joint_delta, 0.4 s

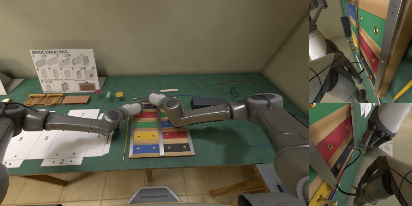R joints 57 42 -91 109 -18 -55 29, 658 -44 91, 84 -23 -49, 27 96 0, 0, tips 19 45 123, 20 60 124, 7 48 68, -11 46 61. L joints 56 53 -98 110 -34 -42 41, 621 96 59, 87 11 -49, -12 99 0, 6, tips 17 -34 122, 18 -66 124, 7 -47 72, -11 -45 64. Torso joints 733. Base. Head -2 49. Camera 134 -3 628, 66 -3 -75, -4 -100 0

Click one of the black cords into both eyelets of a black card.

R475442488464468473502501t501510495i502491496m500500501r500500500 L496576525515478564524514t499509500i499489500m499501507r500502507 B500500500
